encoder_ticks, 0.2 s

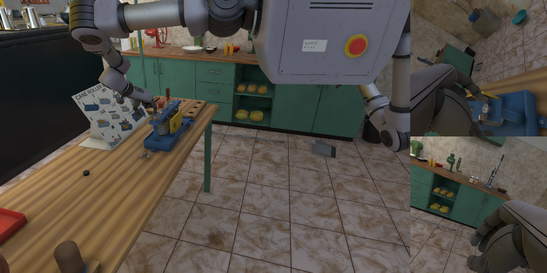R joints -8 18 135 0 -72 40, 458 -328 321, 38 15 -92, 87 -41 29, 14, tips 15 32 124, 22 61 125, 5 61 125, -11 40 66, -27 38 60. L joints -33 87 90 146 -38 -116, 377 532 201, 34 4 -94, -36 93 -9, 30, tips 15 -16 124, 23 -78 126, 5 -44 74, -11 -40 66, -27 -37 59. Torso joints 562. Base. Camera -647 264 645, 88 0 -48, 1 -100 1
1952,2249,3585,2053,1232,2508,14,15,32,124,22,61,125,5,61,125,-11,40,66,-27,38,60,1676,3037,3076,3704,1616,726,30,15,-16,124,23,-78,126,5,-44,74,-11,-40,66,-27,-37,59,562,0,0,2048

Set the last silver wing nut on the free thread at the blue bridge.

1951,2251,3586,2053,1231,2509,14,15,32,124,22,61,125,5,61,125,-11,40,66,-27,38,59,1695,2989,2982,3703,1483,597,41,15,-9,124,24,-84,126,5,-43,74,-11,-40,66,-27,-37,59,562,0,0,2048
